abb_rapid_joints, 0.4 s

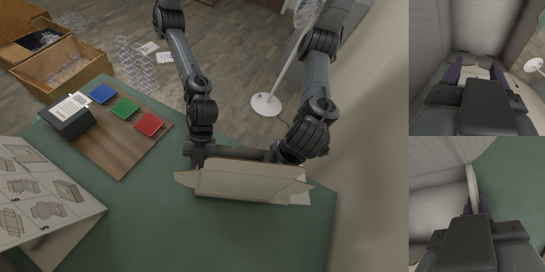R joints 8 7 -30 83 10 -57 21, 555 -116 868, 55 1 -84, 2 -100 0, 14. L joints 22 -6 -11 72 -17 -96 -60, 540 107 919, -1 1 -100, -100 -2 1, 66. Torso joints 581. Base. Camera 770 -116 1457, -52 2 -85, -10 99 8
T_ROB_R: MoveAbsJ [8.4,7.5,-30.2,82.6,10.2,-56.8,21.2], vmax, fine, tool0;
T_ROB_R: g_MoveTo 13.9;
T_ROB_L: MoveAbsJ [22.2,-6.2,-10.9,72.4,-16.8,-96.4,-59.6], vmax, fine, tool0;
T_ROB_L: g_MoveTo 65.8;
Set_torso [581.4];
Set_base [0.0,0.0,0.0];

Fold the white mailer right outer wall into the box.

T_ROB_R: MoveAbsJ [8.4,7.3,-30.3,80.0,10.1,-54.4,21.3], vmax, fine, tool0;
T_ROB_R: g_MoveTo 11.7;
T_ROB_L: MoveAbsJ [22.3,-6.4,-10.2,70.4,-16.8,-96.0,-60.1], vmax, fine, tool0;
T_ROB_L: g_MoveTo 66.7;
Set_torso [579.0];
Set_base [0.1,0.1,0.0];
